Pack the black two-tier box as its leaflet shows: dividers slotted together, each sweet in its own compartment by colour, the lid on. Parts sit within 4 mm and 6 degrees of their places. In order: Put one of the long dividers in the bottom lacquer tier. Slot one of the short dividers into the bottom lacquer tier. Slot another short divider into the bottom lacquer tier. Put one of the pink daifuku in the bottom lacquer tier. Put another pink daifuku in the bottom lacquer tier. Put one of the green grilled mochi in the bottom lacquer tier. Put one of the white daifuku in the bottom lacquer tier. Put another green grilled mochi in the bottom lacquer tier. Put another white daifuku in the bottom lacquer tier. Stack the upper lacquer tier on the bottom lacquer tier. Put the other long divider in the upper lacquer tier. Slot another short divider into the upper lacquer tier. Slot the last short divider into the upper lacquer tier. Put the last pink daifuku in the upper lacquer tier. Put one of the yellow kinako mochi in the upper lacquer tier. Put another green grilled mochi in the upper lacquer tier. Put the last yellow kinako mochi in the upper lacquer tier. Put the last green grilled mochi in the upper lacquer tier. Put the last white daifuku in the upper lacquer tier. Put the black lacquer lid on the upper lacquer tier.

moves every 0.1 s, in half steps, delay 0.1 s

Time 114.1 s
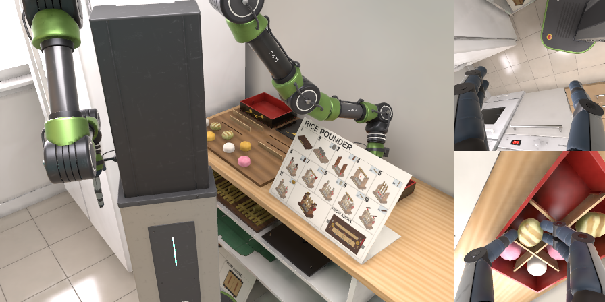C535 R625739551499600495518505598037t500472645i512526646m488527647e554649543 L393719523494597524521525405126t500575645i512426647m488426647e411640444

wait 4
R497498500
hold
hold
R496494501
R497490500
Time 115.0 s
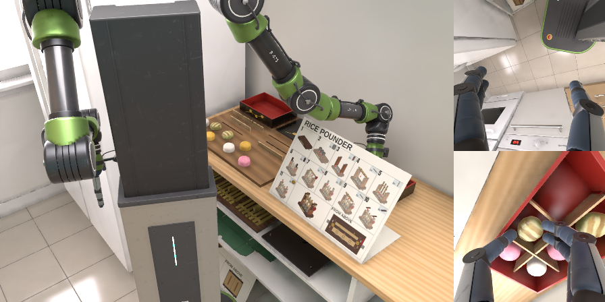C535 R625739551499600495518505598039t500471645i512527646m488529647e554649543 L393719523494597524521525405126t500575645i512426647m488426647e411640444

R497486500
R497484500i500501500
R497480500
R499476499t500499500i500502500
R499468499
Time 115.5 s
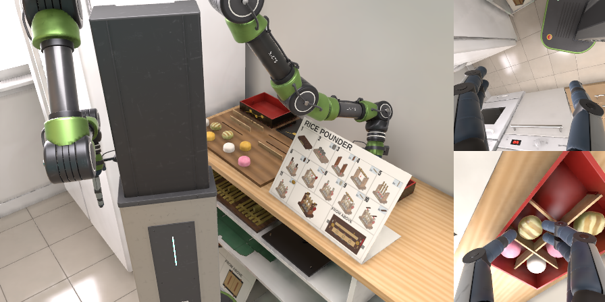C535 R624736551499600495518505598040t500471645i512528646m488529647e552650543 L393719523494597524521525405126t500575645i512426647m488426647e411640444

R499460499t500495500i500505500m500504500
R500454503503498500500t500487500i500512500m500513500
R501452507503496500500t500480500i500520500m500520500
R505466514506490500500t500477500i500523500m500524500
R509482522508484500500
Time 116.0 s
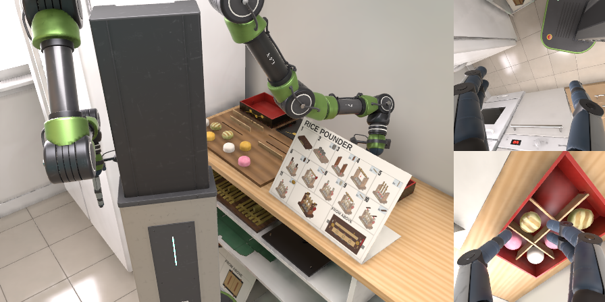C535 R624729551499600496517504598062t500459645i512539647m488539647e550652542 L393719523494597524521525405126t500575645i512426647m488426647e411640444

R510500526511480501500t500491500i500510500
R509510527511480501500
R507514526510480499500
R503514524510482499500
R502512520509484498500
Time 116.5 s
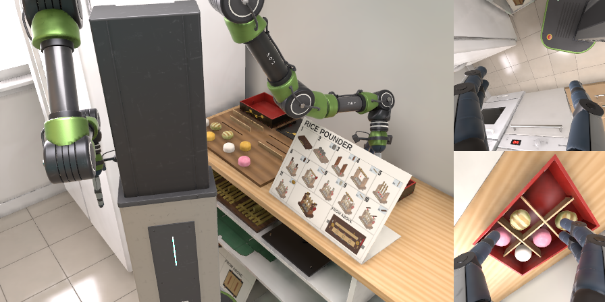C535 R627729557499600502504498600095t500443645i512556647m488556647e550652543 L393719523494597524521525405126t500575645i512426647m488426647e411640444

R499512517509488498500
R498510513506490497500
R498506510504492499500
hold
hold
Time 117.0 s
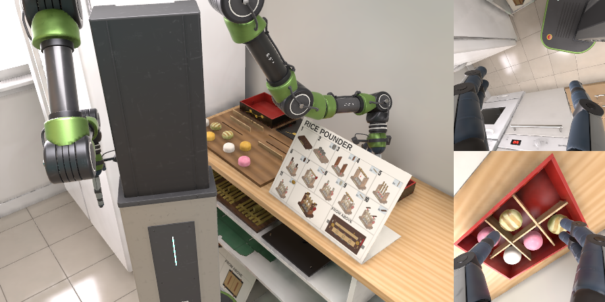C535 R627731560499600507496493600096t500443645i512556647m488556647e549652543 L393719523494597524521525405126t500575645i512426647m488426647e411640444

hold
hold
R500510500
R500522500500500497500
R501528499
R499530499
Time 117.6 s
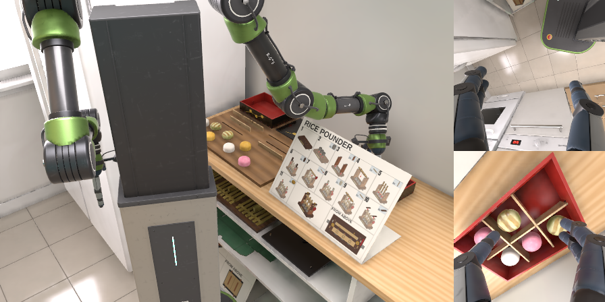C535 R627733560500600507495493600096t500443645i512556647m488556647e550652543 L393719523494597524521525405126t500575645i512426647m488426647e411640444

R499526499
R497520500
R499514499
R497508500
hold
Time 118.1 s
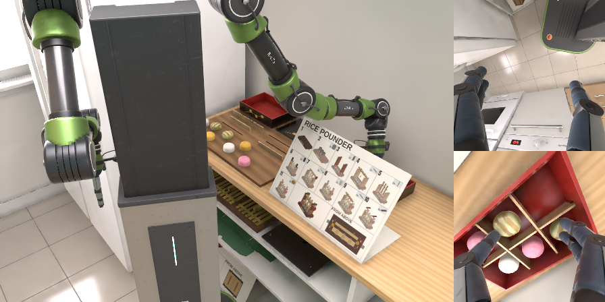C535 R627738560500600507495493600096t500443645i512556647m488556647e551651544 L393719523494597524521525405126t500575645i512426647m488426647e411640444

R497500503
R496500504
R495500507
hold
R496500504
